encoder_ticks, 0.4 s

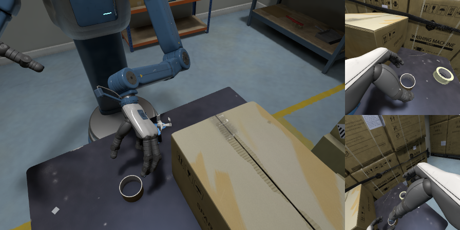R joints 28 45 -6 144 29 -96 104, 654 -290 1208, 63 51 -59, 65 -76 4, 136, tips 21 -15 175, 30 148 177, 6 149 178, -18 150 173, -40 147 146. L joints 30 10 -48 104 -8 -78 100, 773 -85 883, 38 -53 -76, -81 -58 0, 112, tips 22 0 176, 33 -133 178, 9 -133 178, -14 -57 94, -31 -56 85. Torso joints 394. Camera 1172 -101 1521, -61 28 -74, 43 90 -1
2364,2562,1980,3688,2375,950,3231,136,21,-15,175,30,148,177,6,149,178,-18,150,173,-40,147,146,2389,2163,1507,3233,1962,1157,3188,112,22,0,176,33,-133,178,9,-133,178,-14,-57,94,-31,-56,85,394

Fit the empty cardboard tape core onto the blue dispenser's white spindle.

2364,2562,1980,3689,2375,951,3232,136,21,-15,175,30,148,177,6,149,178,-18,150,173,-40,147,146,2389,2141,1491,3119,1934,1248,3221,110,22,-3,176,33,-132,178,9,-131,178,-15,-57,94,-30,-56,85,394
